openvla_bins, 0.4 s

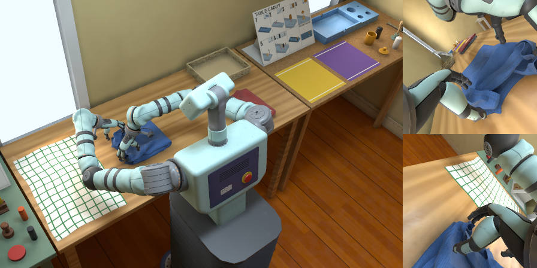R -302 86 1857, 13 55 82, -79 56 -25, 59, tips 12 3 105, 18 75 106, 3 76 105. L -383 3 1934, 10 60 79, -85 47 -25, 60, tips 12 -3 105, 18 -76 105, 3 -76 105. Base. Camera 1491, 6 -68 -73

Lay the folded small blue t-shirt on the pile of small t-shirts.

125 126 128 106 106 147 188 128 128 128 128 128 128 128 128 128 130 131 127 110 103 141 190 128 128 128 128 128 128 128 128 128 128 128 128
